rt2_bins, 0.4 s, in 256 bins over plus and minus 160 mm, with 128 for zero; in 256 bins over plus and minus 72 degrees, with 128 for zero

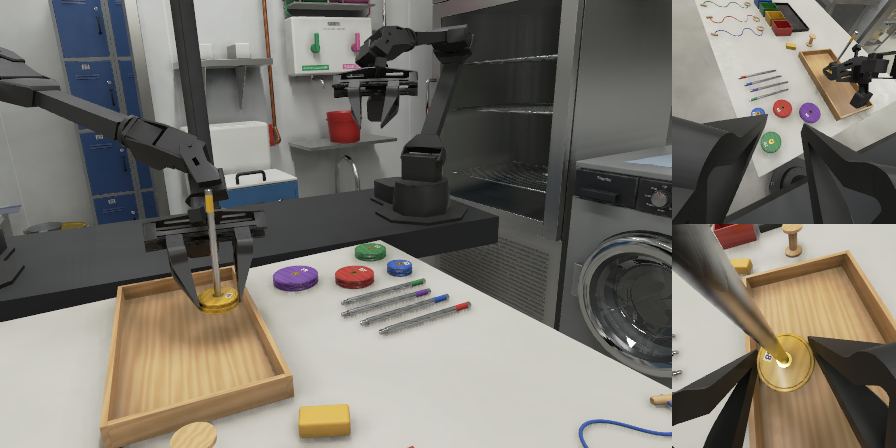R 473 -50 55, 68 -1 -73, 4 -100 4, 47. L 274 247 225, 63 -39 -67, -51 -86 2, 33. Camera 1004 -85 294, -90 32 -29, 35 94 -5

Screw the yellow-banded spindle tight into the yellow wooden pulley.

0 153 99 111 130 126 123 94 128 128 128 128 128 128 127
